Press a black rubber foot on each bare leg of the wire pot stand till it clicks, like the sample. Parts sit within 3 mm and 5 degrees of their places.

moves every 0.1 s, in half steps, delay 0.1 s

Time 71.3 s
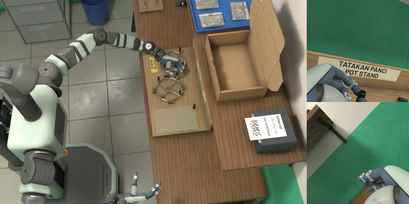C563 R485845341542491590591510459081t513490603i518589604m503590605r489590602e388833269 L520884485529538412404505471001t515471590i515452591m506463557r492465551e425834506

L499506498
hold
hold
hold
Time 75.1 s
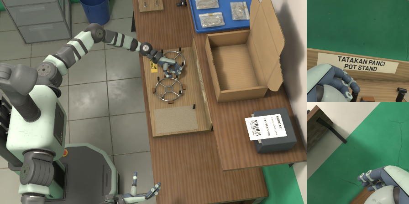C563 R485845341542491590591510459081t513490603i518589604m503590605r489590602e388832269 L516886484528545416404505471007t515474590i515446591m505464562r492466555e423828508

L497482500512506503500t501492497i501507497
L501478494520510502500i501505498m500500497r500500498
L507476487525512503500t499505502i499496502m500500502r500500503
L519478472528512503500t499507503i499494503m500500504r500500503
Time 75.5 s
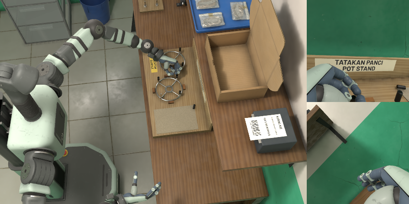C563 R485845341542490590591510459081t513490603i518589604m503590605r489590602e388833269 L517882482521559422402507479000t515470589i515450590m505464560r492466554e424820507

L528482461531514504500
L533484451531514504500
L538484442532514503500
L541488435532512503500
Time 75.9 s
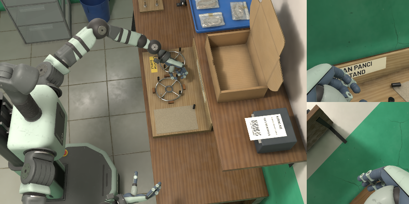C563 R485845341542491590591510459081t513490603i518589604m503590605r489590602e388833269 L523879473513574434401508489006t515474590i515447591m506464563r492466555e432811498

L543490431531514504500
L541494432531514504500
L542498434531514504500
L539500439532512503500
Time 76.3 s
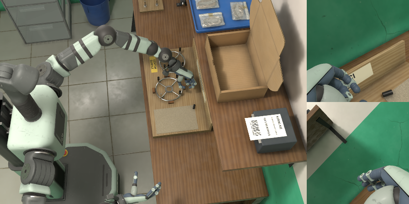C563 R485845341542491590591510459081t513490603i518589604m503590605r489590602e388833269 L533879459505588452400507502006t515474590i515446591m506464563r492466555e442807483

L534504446531512504500
L527506456531514504500
L519508470528512503500
L509506483522510503500
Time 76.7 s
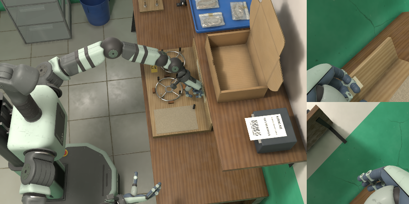C563 R485845341542490590591510459081t513490603i518589604m503590605r489590602e388833269 L539880449499596473401502512006t515474590i515446591m506464563r492466555e448808468

L503506490517508502500
L500504497513504500500
L497502500507502499500
hold
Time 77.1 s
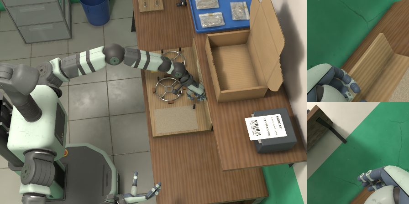C563 R485845341542490590591510459081t513490603i518589604m503590605r489590602e388833269 L540881448497598482401500516006t515474590i515446591m506464563r492466555e449808464

L497500502
L497498502500502500500
hold
L497500502500500500500
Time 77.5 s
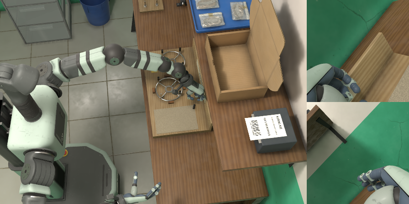C563 R485845341542490590591510459081t513490603i518589604m503590605r489590602e388833269 L540881448497598483401500517006t515474590i515446591m506464563r492466555e449808464

hold
hold
hold
L495500504
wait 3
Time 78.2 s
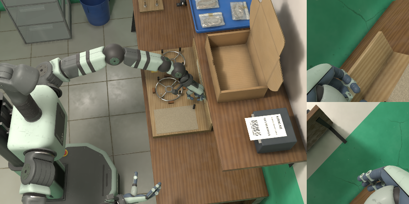C563 R485845341542491590591510459081t513490603i518589604m503590605r489590602e388833269 L539882449497598483401500517006t515474590i515446591m506464563r492466555e449808464

L498514501
L498530501500498500500
L498550501
L500560500
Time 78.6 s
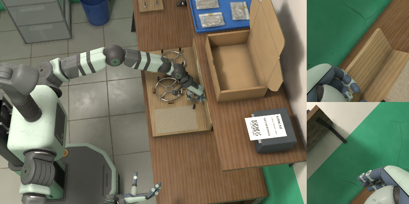C563 R485845341542490590591510459081t513490603i518589604m503590605r489590602e388833269 L540886448497598483401500516006t515474590i515446591m506464563r492466555e450813463

L498558501
L498544501
L496528501
L496518501
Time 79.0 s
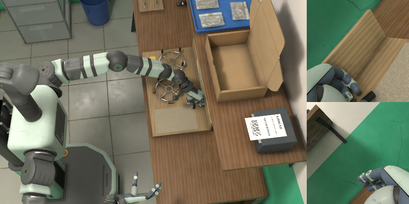C563 R485845341542491590591510459081t513490603i518589604m503590605r489590602e388833269 L540898448497598483401500516007t515474590i515446591m506464563r492466555e451821463

hold
L497502500500498500500
hold
hold
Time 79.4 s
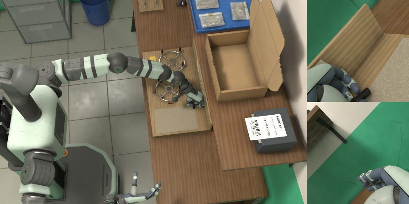C563 R485845341542490590591510459081t513490603i518589604m503590605r489590602e388833269 L540899448497598483401500515006t514474590i515446591m506464563r492466555e452822462

L497500502t500498501i500501500
Lt500496501i500505501
Lt500498499i500502499m500500499r500500499
L498500501t500498499i500502499m500500498r500500498
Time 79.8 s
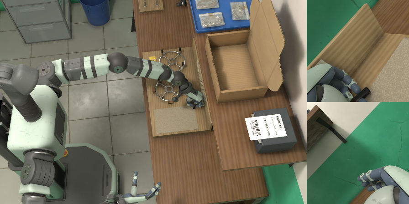C563 R485845341542490590591510459081t513490603i518589604m503590605r489590602e388833269 L540899448497598483401500515002t515471590i515449592m506464562r492466555e452822463

Lt500498500i500501499m500500497r500500497
Lt500498500m500500497
L496498501r500499498
Lm500500498
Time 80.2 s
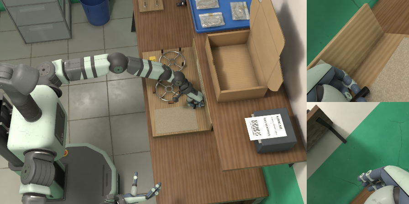C563 R485845341542491590591510459081t513490603i518589604m503590605r489590602e388833269 L540899448497598483401500515001t515470590i515449591m506464559r492466552e452822463

hold
Lr500500499
L498498501502500499500i500502500
L496494501506502495500t500499500
L494488499511506491500i500502499
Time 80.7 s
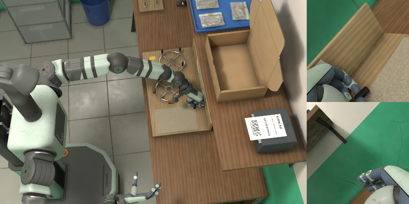C563 R485845341542491590591510459081t513490603i518589604m503590605r489590602e388833269 L540899448498599485401501515001t515470590i515450592m506464558r492465551e452821462

L491480502517508489500t500498500
L488476504523510484500
L482474506526510482500e493446488
L477472506529512482500e489444486
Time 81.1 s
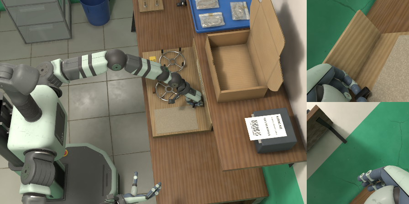C563 R485845341542490590591510459081t513490603i518589604m503590605r489590602e388833269 L538894449509600500403508523000t515470590i515450591m506464558r492465551e450810460

L469472506531512481500
L465472510531512481500
L459474512529512482500
L457476513529512482500
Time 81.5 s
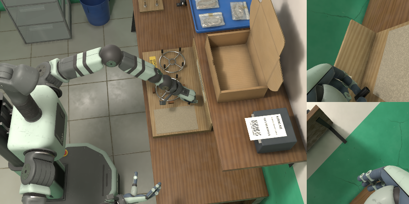C563 R485845341542490590591510459081t513490603i518589604m503590605r489590602e387833269 L532889452524595521407515534000t515470590i515450591m506464558r492465551e447797456

L453476514531512481500
L450478514531512481500
L450480514529512482500
L449482512529512482500
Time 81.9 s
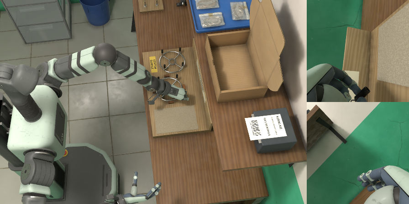C563 R485845341542490590591510459081t513490603i518589604m503590605r489590602e388833269 L522884455539584539413519546000t515470590i515450591m506464558r492465551e443789450

L448482515531512481500
L450484514531512481500
L451486513529512482500
L453490511529512482500
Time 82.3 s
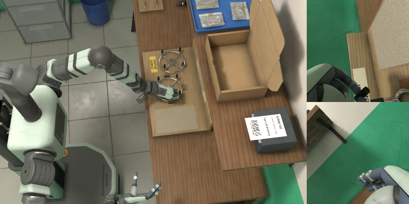C563 R485845341542490590591510459081t513490603i518589604m503590605r489590602e388833269 L512880458554567551421519558000t515470590i515450591m506464558r492465551e441785444

L457492513530512479500
L460496514530512479500
L465498510529512482500
L471500508529512482500
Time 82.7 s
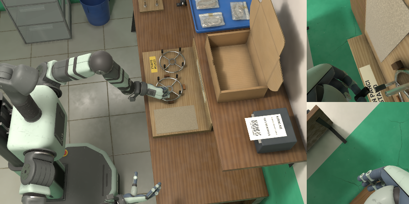C563 R485845341542490590591510459081t513490603i518589604m503590605r489590602e388833269 L504878460567546558429515569000t515470590i515450591m506464558r492465551e442788439

L475504507529512482500
L481506508526510482500
L488506504523510484500
L492506503519508488500
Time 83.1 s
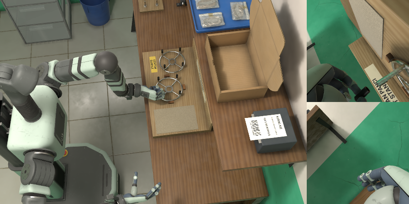C563 R485845341542491590591510459081t513490603i518589604m503590605r489590602e388833269 L501879461576525560437509577000t515470590i515450591m506464558r492465551e446795445

L496504501514504492500t500498499i500501500
L498502501508502494500
hold
L497500502502502499500
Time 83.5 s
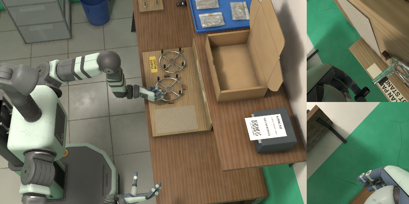C563 R485845341542491590591510459081t513490603i518589604m503590605r489590602e388833269 L501879461579517559439507579000t514469590i515450592m506464558r492465551e447798447

hold
hold
hold
L497504500502500496500
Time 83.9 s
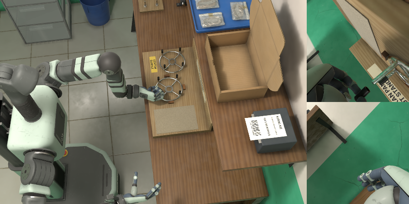C563 R485845341542490590591510459081t513490603i518589604m503590605r489590602e388833269 L500879461579516559440506580000t514469590i515450592m506464558r492465551e448798446

L496506498505500493500
L496508498507500492500
L497508500507500492500
L497510500
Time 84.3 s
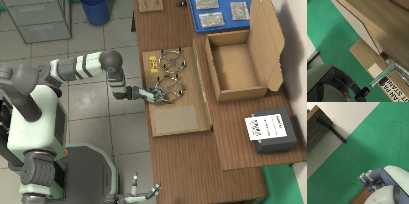C563 R485845341542491590591510459081t513490603i518589604m503590605r489590602e388833269 L500881461580510560440506580000t514469590i515450592m506464558r492465551e449802452

L498510501
L498510501
L498508501
hold
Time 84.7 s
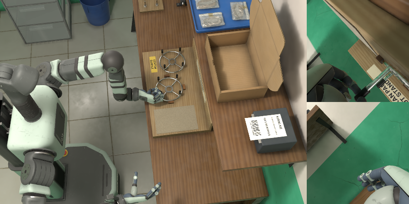C563 R485845341542490590591510459081t513490603i518589604m503590605r489590602e388833269 L500883460580509560440506580000t514469590i515450592m506464558r492465551e450804452

hold
L498500501
hold
L498502501498500501500t501498499
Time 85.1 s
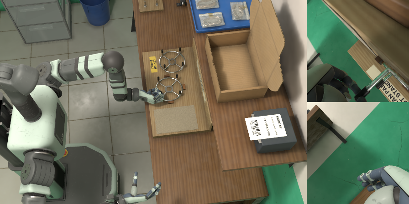C563 R485845341542490590591510459081t513490603i518589604m503590605r489590602e388833269 L500883460580509560440506580000t514469590i515450592m506464558r492465551e450805452

L497508502493500508500t500499500i500501500
L497516502490500513500t500501500i500499500
L498514501488500517500
L500510503488500517500t500501500i500499500
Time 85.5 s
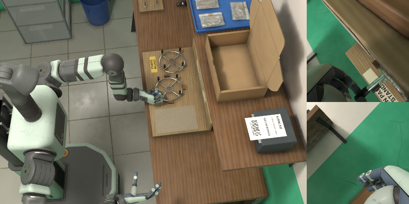C563 R485845341542491590591510459081t513490603i518589604m503590605r489590602e388833269 L500886461579520558440506580001t514470590i515449592m506464558r492465551e449803446

L498502501490498510500t500502500i500499500
Lt500503500i500497500
L498492504t500506501i500496500m500500501r500500501
L497486505m500500503r500501503
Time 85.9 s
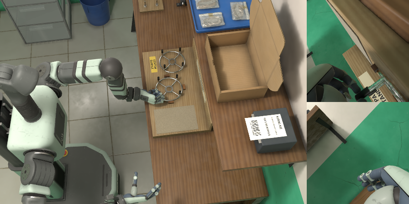C563 R485845341542491590591510459081t513490603i518589604m503590605r489590602e388833269 L500886461577526558439506579006t514473590i515446592m506464558r492465551e449802442

L494480505t500504500m500500504r500501504
L493480508i499499500
L491486512
L490494516r500500501
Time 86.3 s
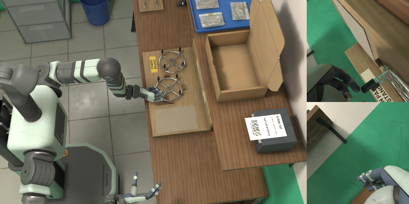C563 R485845341542490590591510459081t513490603i518589604m503590605r489590602e388833269 L499883462577526558439506579011t514477590i514444592m506464562r492466555e447799439

L491502515
L493508508
L497514502
L497522502m500500501
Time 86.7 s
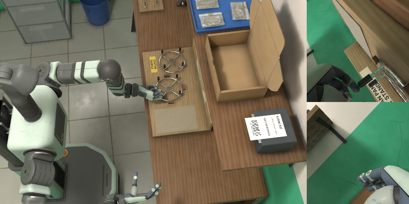C563 R485845341542491590591510459081t513490603i518589604m503590605r489590602e388833269 L498884464577526558439506579011t514477590i514444592m506464562r492467555e448801440

L497522502
L497522502
L498522501
Li501502499
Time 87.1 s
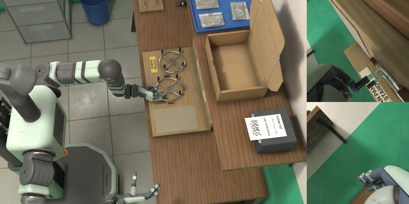C563 R484845341542490590591510459081t513490603i518589604m503590605r489590602e388832269 L498885464578524558439508579011t514477590i514443592m506464563r492467555e449803441

hold
Li501502499
Li501503500
L497522502502500506500
Le501508489
